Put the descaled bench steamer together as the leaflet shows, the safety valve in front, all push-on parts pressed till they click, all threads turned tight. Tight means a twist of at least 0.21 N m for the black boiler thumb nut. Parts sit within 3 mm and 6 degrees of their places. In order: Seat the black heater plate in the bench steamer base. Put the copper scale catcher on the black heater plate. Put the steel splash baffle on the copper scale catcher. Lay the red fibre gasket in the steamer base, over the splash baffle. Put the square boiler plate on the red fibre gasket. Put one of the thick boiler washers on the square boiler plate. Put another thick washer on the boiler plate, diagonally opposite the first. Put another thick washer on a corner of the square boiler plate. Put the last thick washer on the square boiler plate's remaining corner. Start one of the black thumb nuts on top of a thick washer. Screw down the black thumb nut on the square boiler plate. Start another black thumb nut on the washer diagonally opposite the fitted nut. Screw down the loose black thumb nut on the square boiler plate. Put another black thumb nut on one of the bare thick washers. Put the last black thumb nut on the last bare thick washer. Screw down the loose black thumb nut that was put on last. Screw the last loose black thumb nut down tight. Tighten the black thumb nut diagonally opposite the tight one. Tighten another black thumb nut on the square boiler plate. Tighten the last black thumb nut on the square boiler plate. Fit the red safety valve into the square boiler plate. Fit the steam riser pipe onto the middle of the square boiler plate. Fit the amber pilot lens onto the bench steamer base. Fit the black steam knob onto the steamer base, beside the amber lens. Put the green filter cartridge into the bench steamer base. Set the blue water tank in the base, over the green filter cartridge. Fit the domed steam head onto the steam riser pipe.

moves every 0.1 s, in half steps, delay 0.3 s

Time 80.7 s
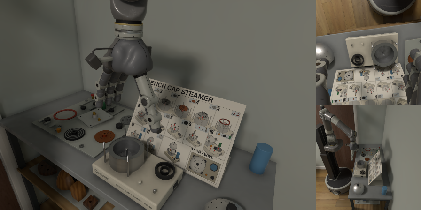C527 R488560357500600500427500568152t500408676i530590678m500590678r470590678e407452314

hold
R500494500
R500480500e500482500
R500464500e500464500
R500456500e500456500
R500462500e503460500
R500474500e503470500
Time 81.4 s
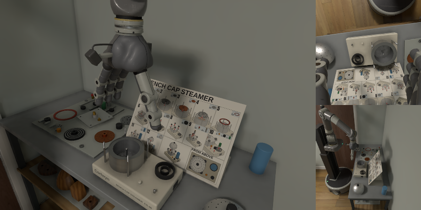C527 R488555357500600500427500568152t500408676i530590678m500590678r470590678e407448314

hold
hold
hold
hold
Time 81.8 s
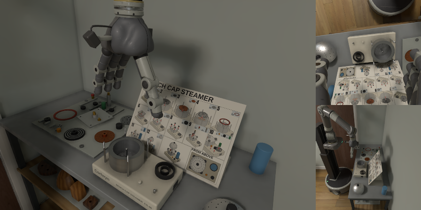C527 R488550357500600500427500568152t500408676i530590678m500590678r470590678e407442314

hold
B501500498
B506500487
B514500469
B522499452
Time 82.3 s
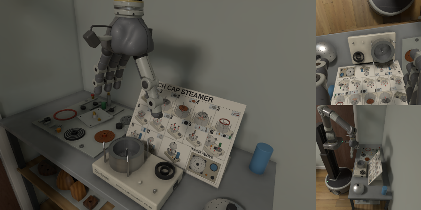C527 R488550357500600500427500568152t500408676i530590678m500590678r470590678e407442314

R504502498 B526499442
R503500497 B527499442
B524499447
B519499458
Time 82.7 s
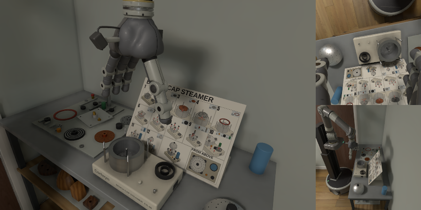C527 R497550348500600500435500576152t500408676i530590678m500590678r470590678e414442314

B511500476
R499498502
R496498505
hold
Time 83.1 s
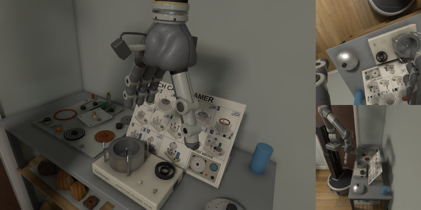C527 R509550334500600500446500584152t500408676i530590678m500590678r470590678e420442313

hold
R501500498
hold
hold
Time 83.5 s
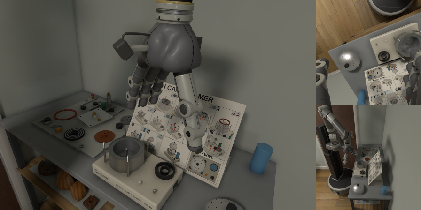C527 R509550334500600500447500585152t500408676i530590678m500590678r470590678e420442313

hold
hold
Ri500506497r500506497
Ri500517492r500517492
Ri500524487r500524487
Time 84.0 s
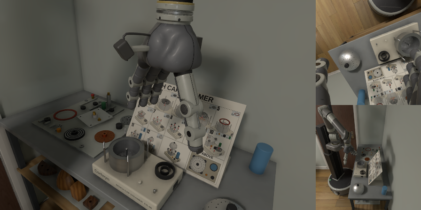C527 R509549334500600500446500584152t500408676i530590678m500590678r470590678e420442313

Ri500526483r500526483
Ri500518486r500518486
hold
Ri500505496r500505496
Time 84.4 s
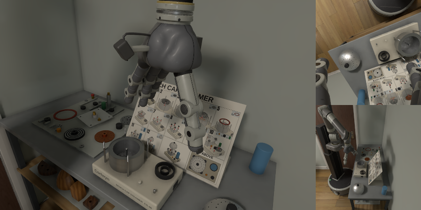C527 R509549334500600500446500584152t500407676i530614665m500590678r470614665e420442313

hold
R499498502
R491490508
R480482517500498500500
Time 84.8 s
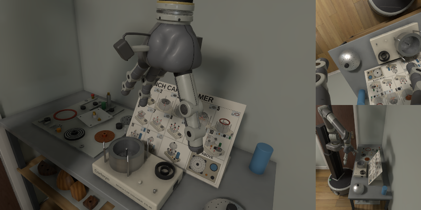C527 R509549334500600500446500584152t500407676i530626656m500590678r470626656e420442313

R465480531500496500500
R453484542500496500500
R440486554500496500500
R428486565500494500500
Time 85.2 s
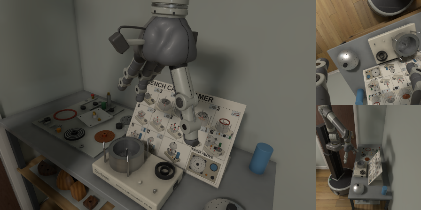C527 R504546338500600500445500584152t500407676i530625657m500590678r470625657e415440316

R417488574500492500500
R412490580500492503500
R408492582500492503500
R407496583502492501500
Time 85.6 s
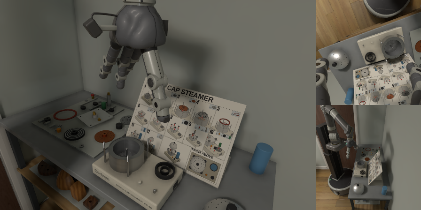C527 R489544352501600500442501581152t500407676i530625657m500590678r470625657e401435327

R407496583502492501500
R408496582500492503500e425506541
R410500583500492503500e429510536
R408502585502492501500e434512525
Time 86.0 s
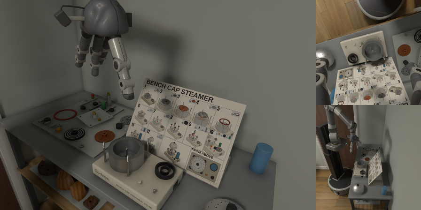C527 R469542370501600499437501578152t500407676i530625657m500590678r470625657e383435338

R407500583503492503500e440512514
R406502580502492504500e457508500
R412504580502492501500e483500480
R416504578502492501500e508492467
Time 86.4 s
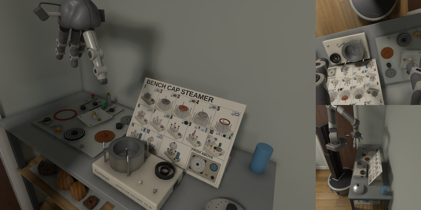C527 R449542388501600499432501574152t500407676i530625657m500590678r470625657e367437344

R415504577503492503500e536488462
R412508580503492503500e556486469
R418512577502494501500e559490487
R426512571502494501500e560494501
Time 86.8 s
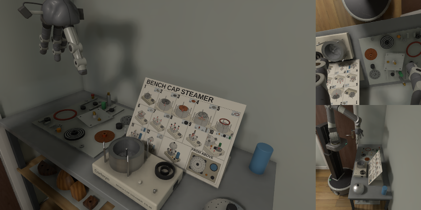C527 R429543406501600500428501570152t500407676i530625657m500590678r470625657e367436339

R436514558502494501500e573496505
R449516546502494501500
R464518535
R478518526503498503500
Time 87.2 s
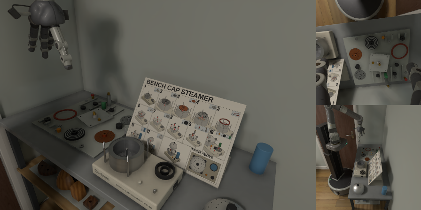C527 R413546421501600499425501566152t500407676i530625657m500590678r470625657e382435337

R487514512
R495506503
hold
hold
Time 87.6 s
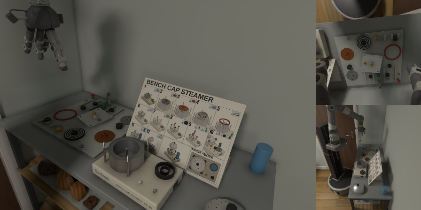C527 R407550426500600500424500565152t500407676i530625657m500590678r470625657e398436339

hold
R500502500500498500500t500502500m500498500
R501506498500496500500t500511500m500489500
R503512500500494500500t500512500m500488500
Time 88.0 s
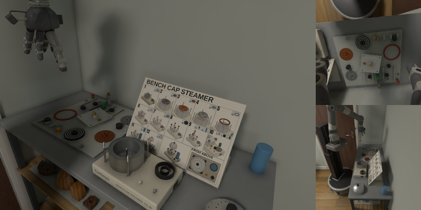C527 R407550426500600500424500565152t500407676i530625657m500590678r470625657e398436339

R503514500500494500500t500510499m500489499
R503516500500494500500t500508499m500490499
R503518500500492500500t500507500m500489500
R503520500500490500500t500507500m500488500
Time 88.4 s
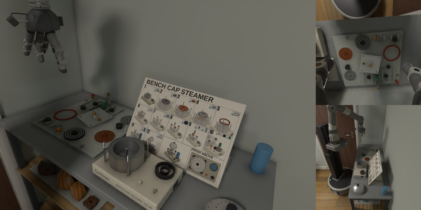C527 R407552426500600500422500562134t500419676i530625657m500577678r470625657e402436339

R504522501500490500500t500507500m500488500
R504524501500490500500t500507500m500488500
R504526501500490500500t500508499m500488500
R503528500500488500500t500508499m500488500
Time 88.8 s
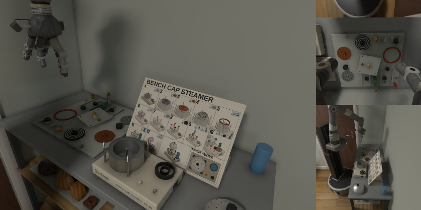C527 R408557426500600500418500557112t500428676i530625657m500563678r470625657e407438341

R506530500501488498500t500509500m500488495
R506532500503488500500t500509500m500488489
R506534500502486501500t500510500m500487483
R506536500500484500500t500510500m500489488
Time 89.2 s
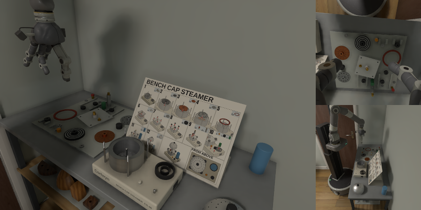C527 R409563426500600500413500549087t500437676i530625657m500547677r470625657e414440344

R506540500500484500500t500510499m500489493
R506542500500484500500t500512492m500492498
R507542501501484498500t500512488
R506542500501482498500t500512484e534522522
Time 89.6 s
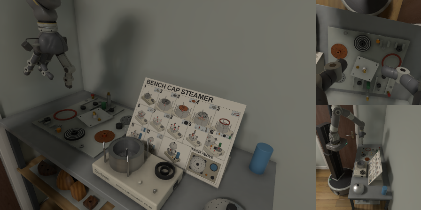C527 R410571426499600500408500539060t500448676i530625657m500531661r470625657e420443348

R506544500500482500500t500511488e534524522
R507544501502482501500t500509493m500499500e527522524
R507544501503482500500t500507498e524520524
R507544501501482498500t500501503
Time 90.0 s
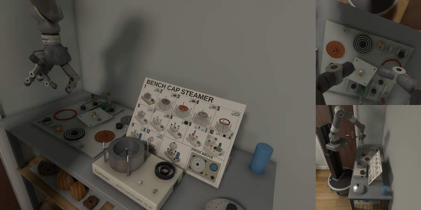C527 R412581426500600499403500526039t500464660i530625657m500526660r470625657e428448353

R507546498500482500500t500499502i500498502m500492497r500498502
R507544501500482500500t500503500i500499500m500500501r500499500
R507544501501484498500m500502501
R506542500501484498500t500503499i500502498r500502498
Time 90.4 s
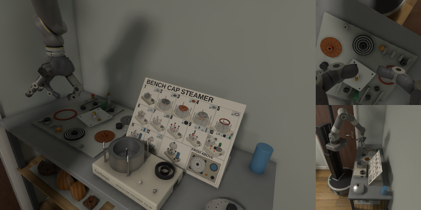C527 R413591427499600500401499512032t500469659i530625657m500524659r470625657e434453359

R506542500500484500500
R507540501500484500500
R506538500500484500500
R506534500503486500500
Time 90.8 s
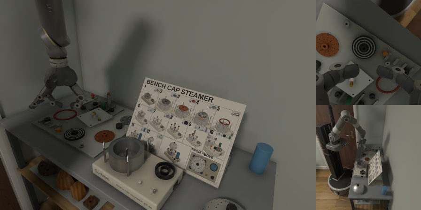C527 R415601427500600500400500499030t500472658i530622660m500525660r470622660e438458365

R506534500501488498500
R504532498500488500500
R504530501500488500500
R506526500501488498500
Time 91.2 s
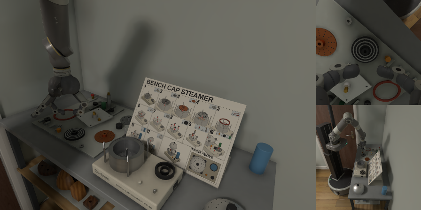C527 R416609427500600500401500488030t500472658i530623659m500526660r470623659e441463370

R503524500501490498500
R503524500500492500500
R504522501500492500500
R503518500500492500500
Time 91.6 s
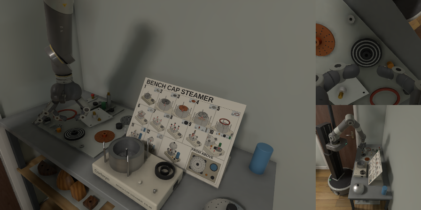C527 R417616427500600500402500480030t500472658i530623659m500526660r470623659e443467374

R501516498500494500500
R503516500500494500500
R503514500
R502510501502498501500
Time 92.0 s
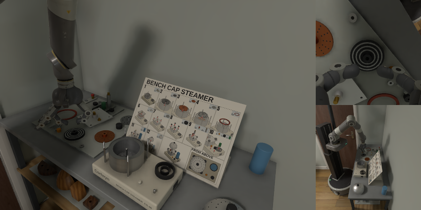C527 R418620427500600500403500474030t500472658i530623659m500526660r470623659e444470376

R500506500500498500500
R501504498500498500500
hold
hold
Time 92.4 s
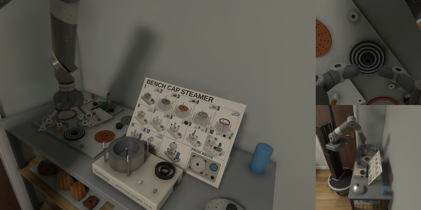C527 R418622427500600500404499472030t500472658i530623659m500526660r470623659e445472377

hold
R500510500
R500520500
R500522500501500498500e501516514
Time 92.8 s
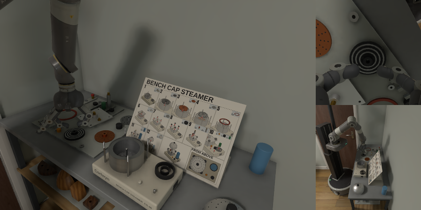C527 R418623427499600500404499471030t500472658i530623659m500526660r470623659e445472377

R500522500
R498520499
R500518500
R500518500
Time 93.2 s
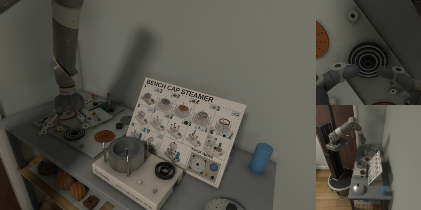C527 R418627427500600500404500471030t500472658i530623659m500526660r470623659e445474379

R500516500
R500514500
R500510500
hold
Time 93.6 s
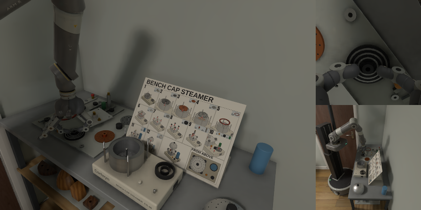C527 R418631427500600500404500471030t500472658i530623659m500526660r470623659e445477382

Rt500500501
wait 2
Rt500504501i500502498m500496501r500502498
hold
Rt500504501
Rt500503501m500497501
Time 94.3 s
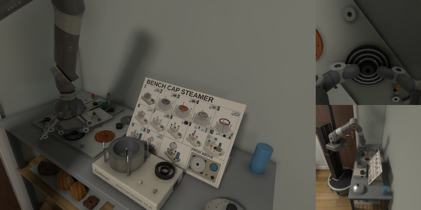C527 R418632427500600501404500471030t500472657i530623659m500525659r470623659e445478383

Rm500497501
Rt500503501m500497501
Rt500503501m500501501
Rt500498501m500501501
Rt500505498i500501499m500490496r500501499
Rt500512494i500498502m500479489r500498502
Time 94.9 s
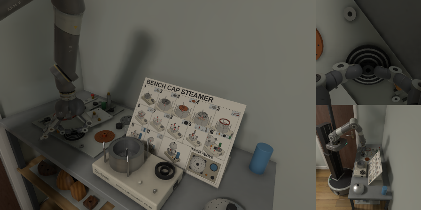C527 R418632427500600501404501471019t500478657i530622660m500520659r470622660e445478383

Rt500517491i500494505m500472483r500494505
Ri500492506m500474484r500492506
Rt500517492i500492506m500473484r500492506
Ri500494505r500494505
R501502498i500493505r500493504
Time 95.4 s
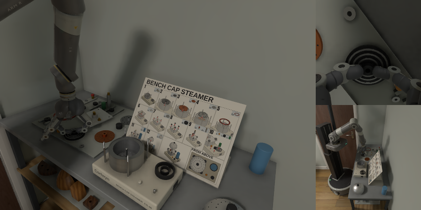C527 R418632427500600501404501471015t500479656i530616665m500518658r470616665e445478384

R501498498t500517491i500496503r500496503
R501490498
R501484498
R500480500
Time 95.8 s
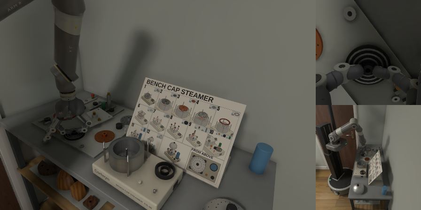C527 R418632427500600500404500471015t500479656i530608670m500517659r470608670e445478383

R500478500
R500482500m500472481
R500488500
hold
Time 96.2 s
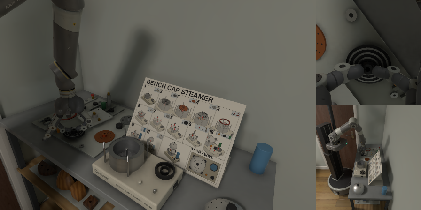C527 R418628427500600500404500471014t500480657i530608671m500517659r470608671e445475381

hold
hold
hold
R501484498
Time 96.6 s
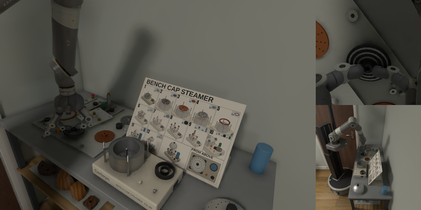C527 R418626427500600500404500471013t500480657i530608671m500516659r470608671e445474380

R507468495500502500500
R519456484500506500500
R531448477500510500500
R550444467500516500500
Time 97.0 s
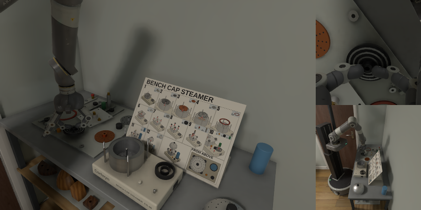C527 R419623427500600500404500472013t500480657i530608671m500516659r470608671e445472377

R564444457499522502500
R576444446499526502500
R585444441500528500500e504464403
R589450437500530500500e500470405
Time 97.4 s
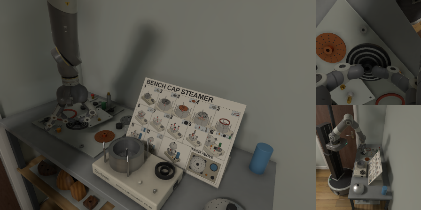C527 R427613421500600501402501481013t500480657i530608671m500516659r470608671e445465367

R595454434499530502500
R596460435497532500500
R597464433498532499500
R596472432500532500500
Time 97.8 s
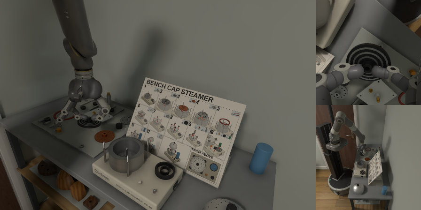C527 R448600405500600501400500506013t500480657i530608671m500516659r470608671e444455341

R596480432500532500500
R589494440498530499500
R576508449497526500500
R557526462498518499500
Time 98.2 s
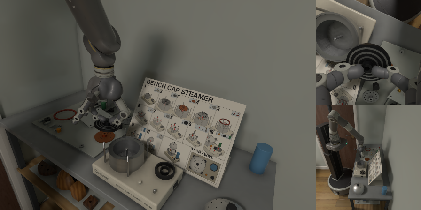C527 R469593391500600501405499530013t500480657i530608671m500516659r470608671e442452328

R539538473498512499500
R520538486498506499500
R505532497
R500518500
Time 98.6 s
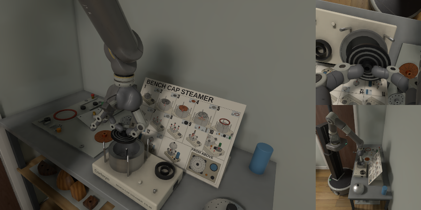C527 R483598381499600500410499544013t500480657i530608671m500516659r470608671e448457324

hold
R498498499t500518488m500475483
hold
Rt500519486m500478486
